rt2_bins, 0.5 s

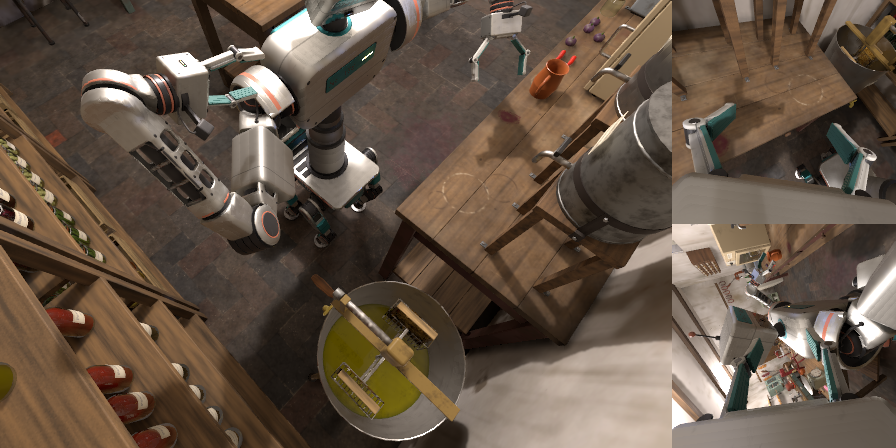R 164 -336 952, 0 92 -39, -9 -39 -92, 75. L 459 357 672, 58 -41 -70, -58 -82 0, 144. Camera 665 -613 1446, -27 29 -92, 72 69 0

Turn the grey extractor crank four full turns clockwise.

0 197 116 62 112 101 101 122 128 128 128 128 128 128 0
